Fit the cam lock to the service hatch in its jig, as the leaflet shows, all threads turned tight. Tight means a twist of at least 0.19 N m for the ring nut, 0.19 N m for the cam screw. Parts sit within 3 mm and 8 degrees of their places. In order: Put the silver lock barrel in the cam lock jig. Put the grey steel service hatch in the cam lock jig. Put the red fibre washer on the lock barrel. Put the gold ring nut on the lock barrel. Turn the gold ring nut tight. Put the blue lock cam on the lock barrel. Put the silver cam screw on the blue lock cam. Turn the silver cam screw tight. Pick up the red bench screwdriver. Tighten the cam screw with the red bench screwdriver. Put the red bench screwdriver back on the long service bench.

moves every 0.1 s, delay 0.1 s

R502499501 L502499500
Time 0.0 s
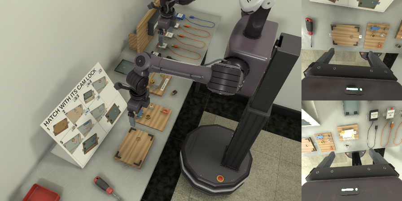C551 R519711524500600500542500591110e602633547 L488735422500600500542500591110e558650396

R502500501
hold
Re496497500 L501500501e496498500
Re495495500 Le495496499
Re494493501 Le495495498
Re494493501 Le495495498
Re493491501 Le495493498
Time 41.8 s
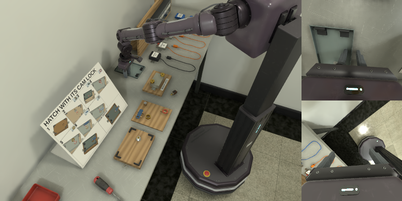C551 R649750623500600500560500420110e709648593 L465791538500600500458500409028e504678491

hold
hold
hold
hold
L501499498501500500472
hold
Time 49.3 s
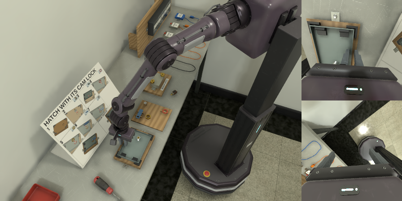C551 R649750623500600500560500420110e709648594 L468786416502600500408502538030e509652426

hold
hold
L502496500
L503486500500497500500
L506477504500491501500
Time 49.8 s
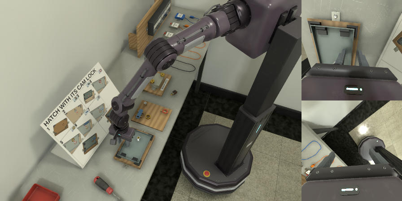C551 R649750623500600500560500420110e709648594 L468785416502600500408502538038e509652425

L518477516500482501500
L530482528500474500500
L538490536500470500500
L541498539500468501500e512493489
L541500540500468501500e509497492
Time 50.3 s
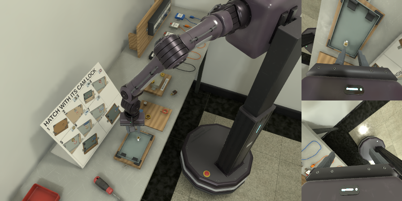C551 R649750623500600500560500420110e709649594 L484776431501600500401501489038e518641415

L541500539500468500500e505500495
L541500539500468500500e501503498
L541500539500468500500e499505500
L541500538500469500500
L539500536500471500500
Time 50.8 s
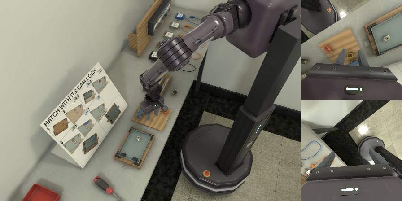C551 R649750623500600500560500420110e708648594 L504776451500600500421500438038e519642414

L534501532500473500500
L528505527500476500500
L520512518500481500500
L512517510500485500500
L505517504501491500500
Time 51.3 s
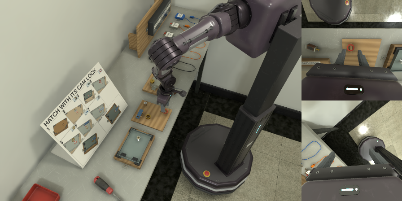C551 R649750624500600500560500420110e709648594 L520780466500600499456499410038e512648421

L502513500501497500500
L501506498500499500500
hold
L500500499
hold
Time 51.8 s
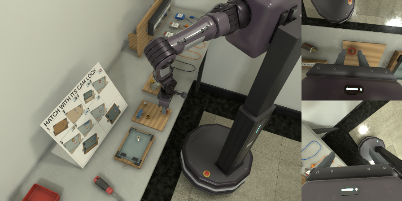C551 R649750623500600500560500420110e709648594 L520785467500600500461500408038e508652426

hold
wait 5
L500501499
L500502499501500500500
L500503499
L500504499
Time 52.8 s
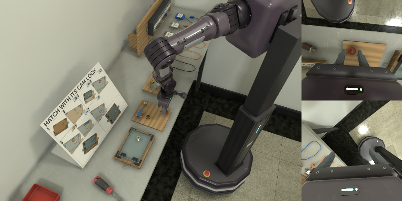C551 R649750623500600500560500420110e709648594 L520786467500600500461500408038e508652426

L501505499
L501505499
hold
hold
L501499499500500500488
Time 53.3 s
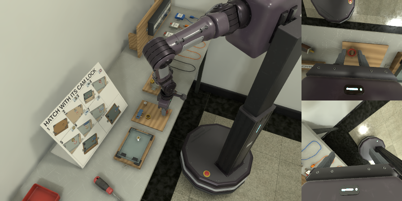C551 R649750624500600500560500420110e709648594 L520788466500600500461500408038e507653428

hold
hold
L500500500
hold
L500492500500497500500
L500480499500491500500
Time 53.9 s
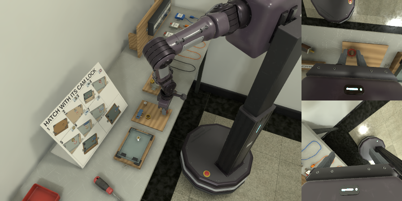C551 R649750624500600500560500420110e709648594 L520786467500600500463500407028e508652427

L494474490500482500500
L485475479500471500500
L479482470500464500500
L474492465500463500500
L471499463500463500500
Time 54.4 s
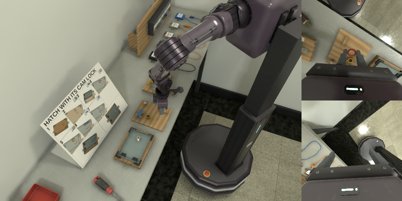C551 R649750623500600500560500420110e709648594 L513776457500600500510500401028e517644416

L471500463500463500500
L471500463500463500500
L472500464500463500500e507500494
L473499464500464501500e506502495
L474499464500465501500e505503496
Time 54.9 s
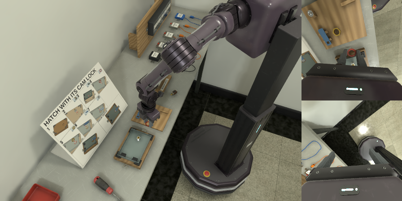C551 R649750623500600500560500420110e708648594 L494776435500600501578501437028e523641411

L477502468500468500500e502506498
L481506475500473500500e494507504
L487509484499481500500e487505510
L494512492499489500500e484504513
L500510498
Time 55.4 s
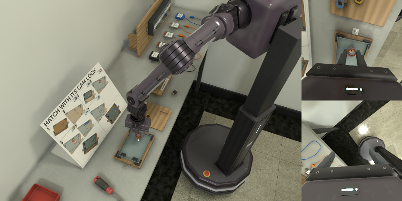C551 R649750623500600500560500420110e708648594 L485780423500600500597500477028e519644414

L502504499500499501500
hold
L502499499500500500500
hold
hold
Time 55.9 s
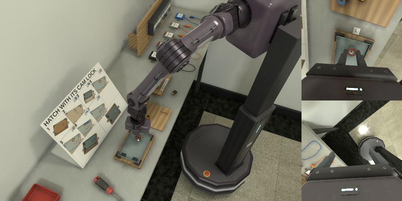C551 R649750623500600500560500420110e709648594 L485781423500600500598500478028e518644414

hold
hold
L501500500
L501500500
hold
hold
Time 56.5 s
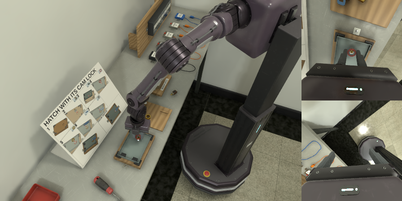C551 R649750623500600500560500420110e708648594 L485782423500600500598500478028e518644415

hold
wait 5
L501499499502500500500
L501499499503500500500
L501501499e496498505
L501504500
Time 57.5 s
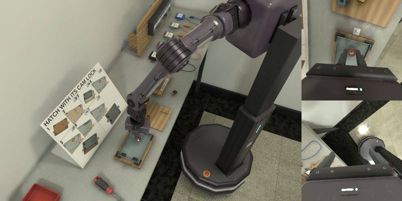C551 R649750623500600500560500420110e709648594 L485782423500600502598501478028e518644415

L502505500
L500504500
L500504499
L501504499e494502507
L501505499e492503509
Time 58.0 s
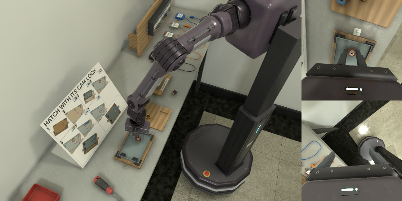C551 R649750623500600500560500420110e709648594 L485785423500600502598500478028e515645418

L501505500
hold
hold
L501500500500500500508
hold
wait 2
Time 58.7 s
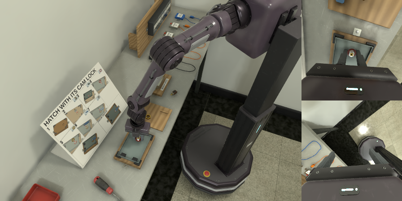C551 R649750623500600500560500420110e709648594 L485786423500600502598500478028e514646419

hold
L501500499
L501498499
L501488500501495500500
L502479503500489500500
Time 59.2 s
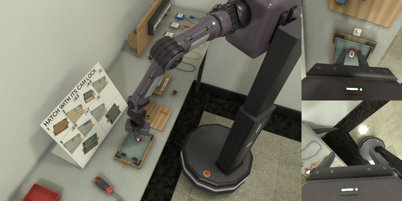C551 R649750623500600500560500420110e709648594 L485786423500600502598500478036e514646419

L506477513500479500500
L510481525500470500500
L512489532499465500500
L512496535499465500500
L512499536500465500500
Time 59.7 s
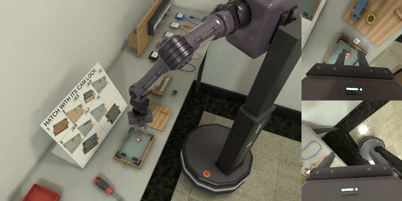C551 R649750623500600500560500420110e709648594 L489776433499600502597500523036e520640413

L512500535500465499500
L513500534500465499500
L513502533500466499500
L511508527500469499500
L508513519500474500500
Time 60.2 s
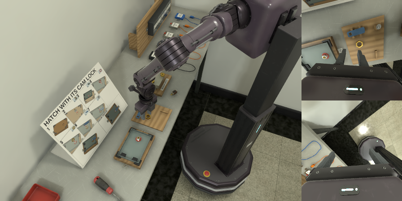C551 R649750623500600500560500420110e709648594 L495776452500600501562500578036e517644416

L504515510500484500500
L501513502500493500500
L501507498
L501502499501499500500
hold
